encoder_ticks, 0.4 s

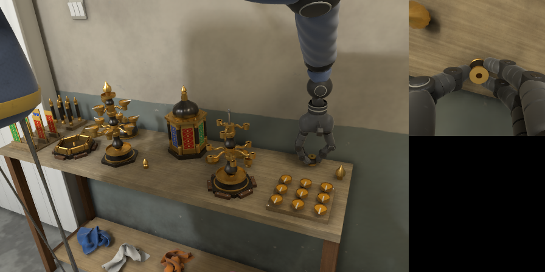R joints 76 31 -113 57 -53 5 0, 929 -372 40, 7 3 -100, -51 86 -1, 15, tips 0 -20 177, 15 19 178, -15 16 178. Torso joints 912. Camera -69 -799 643, 65 62 -44, 67 -74 -6
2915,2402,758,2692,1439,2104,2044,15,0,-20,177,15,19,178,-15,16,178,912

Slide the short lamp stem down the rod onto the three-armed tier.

2967,2457,786,2841,1382,2053,2107,0,0,-10,173,15,11,176,-15,10,176,912
